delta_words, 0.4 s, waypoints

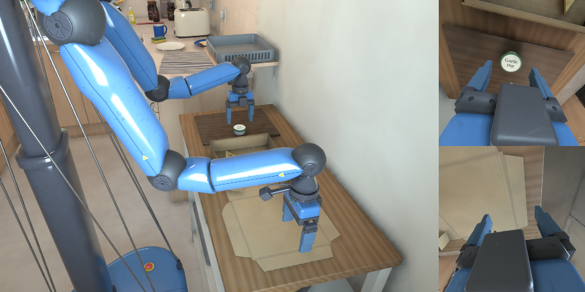R 188 636 576, 0 100 0, 23 0 -97, 94. L 76 638 1183, 0 100 0, -97 0 -22, 82. Base. Camera 717, -1 54 84, 100 1 0

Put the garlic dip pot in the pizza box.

R right 0 L right 1 down 50 away 3 B500500500
